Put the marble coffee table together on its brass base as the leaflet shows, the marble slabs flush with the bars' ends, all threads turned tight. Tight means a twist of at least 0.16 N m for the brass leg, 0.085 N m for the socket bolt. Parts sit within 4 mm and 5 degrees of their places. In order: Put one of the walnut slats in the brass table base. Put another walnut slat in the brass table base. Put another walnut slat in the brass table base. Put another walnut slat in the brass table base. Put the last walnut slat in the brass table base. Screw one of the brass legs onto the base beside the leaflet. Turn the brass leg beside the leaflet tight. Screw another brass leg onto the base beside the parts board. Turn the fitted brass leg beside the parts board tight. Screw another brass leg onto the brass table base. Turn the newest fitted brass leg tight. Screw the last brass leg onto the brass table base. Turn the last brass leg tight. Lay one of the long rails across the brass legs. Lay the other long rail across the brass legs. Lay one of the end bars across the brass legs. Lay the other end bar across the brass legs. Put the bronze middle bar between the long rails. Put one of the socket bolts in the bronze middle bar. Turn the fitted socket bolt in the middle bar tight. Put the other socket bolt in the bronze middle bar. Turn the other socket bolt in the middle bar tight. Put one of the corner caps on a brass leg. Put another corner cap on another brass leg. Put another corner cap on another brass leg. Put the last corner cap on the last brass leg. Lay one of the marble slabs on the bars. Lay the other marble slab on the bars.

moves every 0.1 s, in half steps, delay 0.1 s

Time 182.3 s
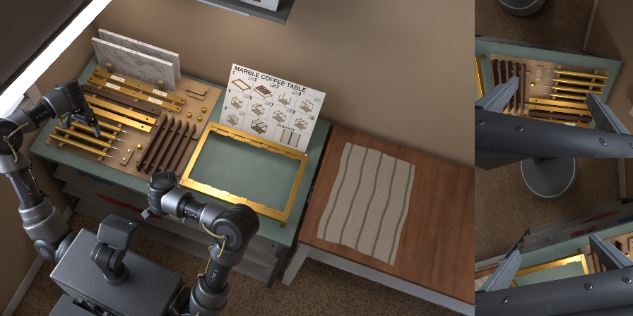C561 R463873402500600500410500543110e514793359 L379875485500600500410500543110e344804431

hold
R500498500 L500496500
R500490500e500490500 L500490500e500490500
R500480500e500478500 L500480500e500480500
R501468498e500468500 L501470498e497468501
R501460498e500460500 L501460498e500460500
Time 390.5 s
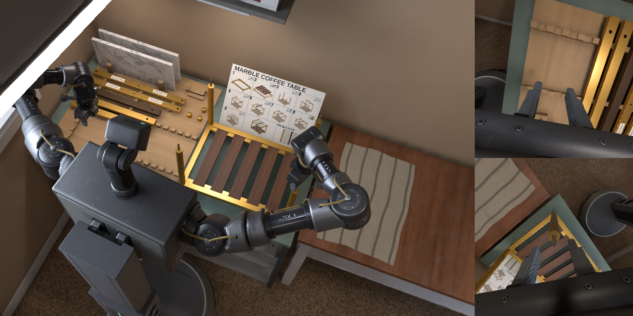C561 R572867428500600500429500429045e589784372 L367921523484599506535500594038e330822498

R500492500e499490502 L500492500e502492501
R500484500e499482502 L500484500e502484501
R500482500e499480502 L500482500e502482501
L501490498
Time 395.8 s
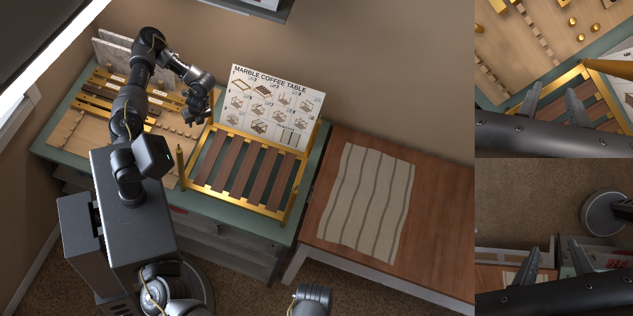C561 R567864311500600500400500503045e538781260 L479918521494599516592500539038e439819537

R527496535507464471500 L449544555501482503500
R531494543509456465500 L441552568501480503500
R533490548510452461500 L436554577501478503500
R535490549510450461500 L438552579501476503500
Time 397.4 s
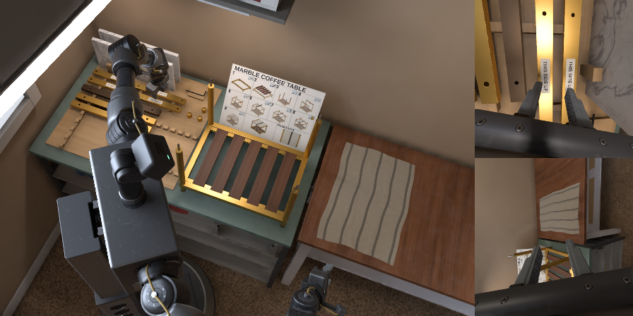C561 R589854349551558564501573432039e532802247 L430946581493598516553490584038e418827536

R513484554509452457500e514522509 L406482555514480475500
R511484552509452457500e522526517 L410478547516482476500
R509484553511454457500e525522520 L431492533513486479500
R507488550511454457500e532518531 L459516517509492486500
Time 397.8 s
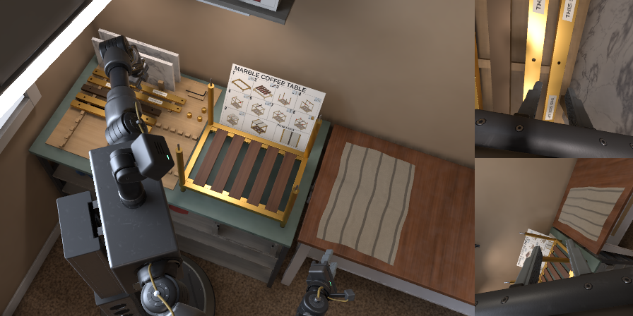C561 R592851360541540582543570444039e535806249 L411943593506597525538475589038e410826534

R507488552509454457500 L484522503
R509484553509454457500
R505490550509454457500
R502490547511454457500 L499500497
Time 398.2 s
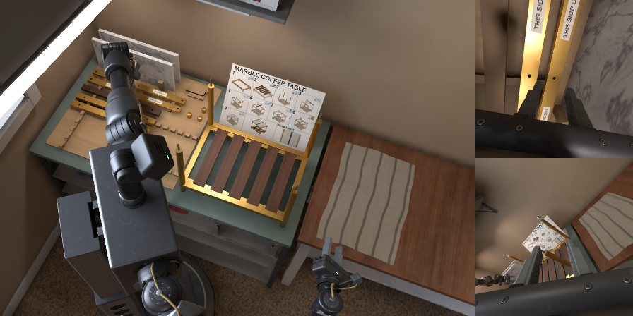C561 R594848372519523595580552471039e544810259 L406946595511595529533469589038e410831533

R500490546511454457500
R502490549509454457500
R502490549510456455500
R502492547509456457500
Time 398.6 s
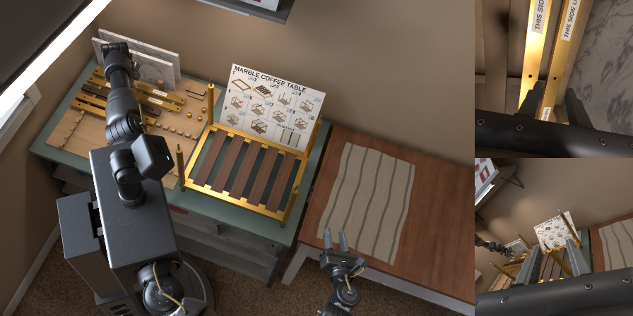C561 R594846380496516599596529499039e551812268 L406945595511595529533469589038e409831533

R501496538509462465500
R500496527506472473500 L500500500
R500498515505484485500
hold
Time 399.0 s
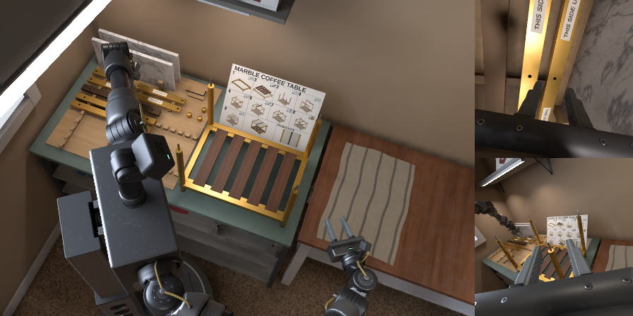C561 R594845388474514595597503526039e558814282 L406946595511595529533469589038e409831533

R498500499
hold
hold
L502516507
